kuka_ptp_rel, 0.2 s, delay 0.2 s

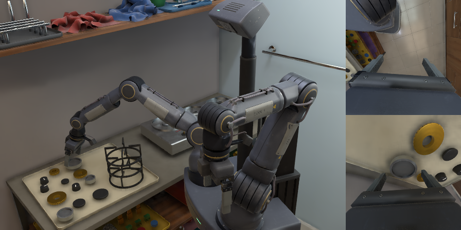R joints 27 49 -11 61 -11 39 5, 586 -561 855, 28 -19 -94, 55 84 0, 99. L joints 38 -31 21 108 -8 94 -20, 219 306 1168, 0 0 -100, 0 100 0, 110. Torso joints 509. Base. Camera 531 1015 1781, -25 -86 -44, -95 30 -5

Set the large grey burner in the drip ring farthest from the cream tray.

R: PTP_REL {A1 0.14, A2 0.33, A3 0.02, A4 -0.09, A5 0.04, A6 -0.26, A7 -0.05}
